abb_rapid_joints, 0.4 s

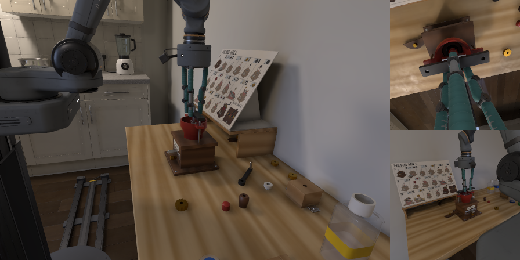R joints 22 -18 15 114 -16 60 -50, 519 -84 188, 1 -1 -100, 50 -86 1, 35. Torso joints 776. Base. Camera 303 -735 381, 31 88 -36, 95 -31 4
MoveAbsJ [22.5,-18.4,15.0,113.6,-16.3,59.6,-50.1], vmax, fine, tool0;
g_MoveTo 35.1;
Set_torso [775.9];
Set_base [0.0,0.0,0.0];

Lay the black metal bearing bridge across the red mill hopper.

MoveAbsJ [22.5,-18.5,15.5,114.3,-15.8,58.1,-49.7], vmax, fine, tool0;
g_MoveTo 0.0;
